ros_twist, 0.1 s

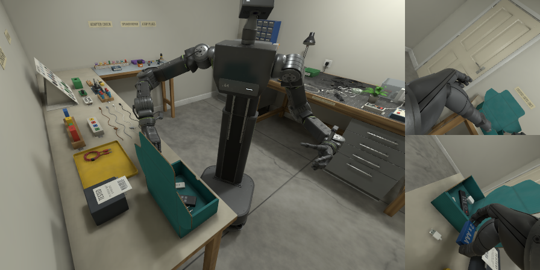R 526 -240 122, 24 -9 -97, 51 86 5, 46, tips 12 6 104, 20 64 105, 5 65 105, -8 35 47, -18 35 42. L 345 343 193, 42 -90 11, -91 -42 4, 81, tips 13 10 103, 18 -89 104, 3 -89 105, -11 -90 102, -24 -88 86. Base. Camera 1003 146 627, -78 -28 -57, -37 93 4

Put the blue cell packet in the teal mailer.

right_twist: {linear: {x: 0.076, y: 0.233, z: 0.012}, angular: {x: 0.13, y: 0.08, z: 0.01}}
right_gripper: {position: 0.031}
right_thumb: {thumb_x: 0.000, thumb_y: 0.000, thumb_z: 0.000}
right_index: {index_x: 0.000, index_y: 0.000, index_z: 0.000}
right_middle: {middle_x: 0.000, middle_y: 0.000, middle_z: 0.000}
right_ring: {ring_x: 0.000, ring_y: 0.000, ring_z: 0.000}
right_little: {little_x: 0.000, little_y: 0.000, little_z: 0.000}
left_twist: {linear: {x: 0.000, y: 0.000, z: 0.000}, angular: {x: 0.00, y: 0.00, z: 0.00}}
left_gripper: {position: 0.081}
left_thumb: {thumb_x: 0.000, thumb_y: 0.000, thumb_z: 0.000}
left_index: {index_x: 0.000, index_y: 0.000, index_z: 0.000}
left_middle: {middle_x: 0.000, middle_y: 0.000, middle_z: 0.000}
left_ring: {ring_x: 0.000, ring_y: 0.000, ring_z: 0.000}
left_little: {little_x: 0.000, little_y: 0.000, little_z: 0.000}
cmd_vel: {linear: {x: 0.000, y: 0.000}, angular: {z: 0.00}}
